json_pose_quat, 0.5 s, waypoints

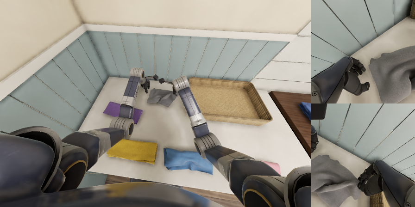R 614 -57 107, 8 3 -100, 98 -16 7, 0, tips 16 33 124, 23 48 125, 5 48 125, -12 47 122, -28 49 109. L 643 151 58, -14 -7 -99, -99 -3 14, 34, tips 15 -23 124, 21 -74 126, 4 -70 125, -12 -71 122, -28 -73 109. Base. Head 8 55. Camera 106 10 662, 57 8 -82, 14 -99 0
{"right": {"position": [0.614, -0.057, 0.107], "rotation": [0.015, 0.760, 0.649, 0.039], "gripper": 0.000, "thumb": [0.016, 0.033, 0.124], "index": [0.023, 0.048, 0.125], "middle": [0.005, 0.048, 0.125], "ring": [-0.012, 0.047, 0.122], "little": [-0.028, 0.049, 0.109]}, "left": {"position": [0.643, 0.151, 0.058], "rotation": [0.075, 0.718, -0.691, -0.026], "gripper": 0.034, "thumb": [0.015, -0.023, 0.124], "index": [0.021, -0.074, 0.126], "middle": [0.004, -0.070, 0.125], "ring": [-0.012, -0.071, 0.122], "little": [-0.028, -0.073, 0.109]}, "base": [0.000, 0.000, 0.000], "head": [0.139, 0.958]}

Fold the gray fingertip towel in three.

{"right": {"position": [0.602, -0.039, 0.176], "rotation": [0.051, 0.738, 0.669, 0.070], "thumb": [0.016, 0.048, 0.119], "index": [0.020, 0.039, 0.121], "middle": [0.004, 0.045, 0.123]}, "left": {"position": [0.612, 0.193, 0.083], "rotation": [0.034, 0.696, -0.717, 0.004], "gripper": 0.033, "thumb": [0.015, -0.022, 0.124], "index": [0.021, -0.071, 0.125], "little": [-0.028, -0.074, 0.109]}, "head": [0.139, 0.957]}
